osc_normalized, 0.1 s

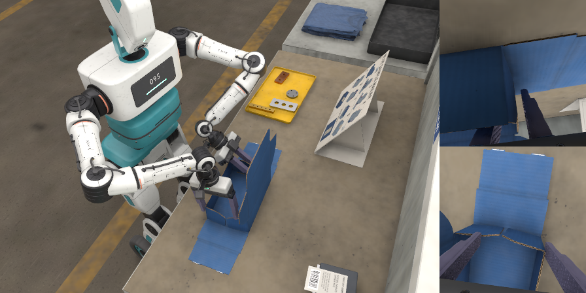R 503 -143 78, 13 3 -99, -96 -24 -13, 111. L 487 99 33, 75 18 -64, -24 97 0, 30. Base. Camera 1008 -686 1187, -45 52 -73, 80 60 -7

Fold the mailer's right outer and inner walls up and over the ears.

[0.000, 0.000, 0.000, 0.000, 0.000, 0.000, -0.73, 0.000, 0.000, 0.000, 0.000, 0.000, 0.000, 1.00, 0.000, 0.000, 0.000]
